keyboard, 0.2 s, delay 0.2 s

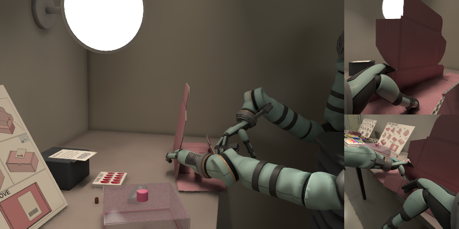R 198 292 964, 11 87 -48, -99 6 -13, 81, tips 13 -11 103, 18 89 104, 4 88 105. L 43 314 951, -11 55 83, 91 40 -15, 65, tips 17 -3 106, 17 -81 106, 3 -81 106. Base. Camera 1120, 0 17 98, 100 -3 0

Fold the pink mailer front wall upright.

R> d12 r5 w17 k4 j2 L> a1 x9 thumb 9 -14 3 index 0 7 1 middle 0 3 0
